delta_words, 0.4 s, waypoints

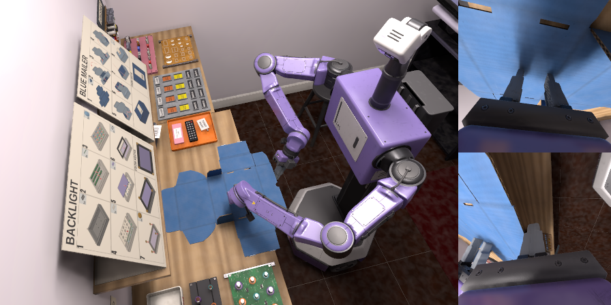R 137 1196 709, -40 85 -34, 86 48 19, 0. L -30 1164 595, -10 90 42, -98 0 -22, 41. Base. Camera 1184, -5 82 57, 100 6 0

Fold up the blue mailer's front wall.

R left 21 up 44 near 5 tipaway 0 L down 8 tipaway 0
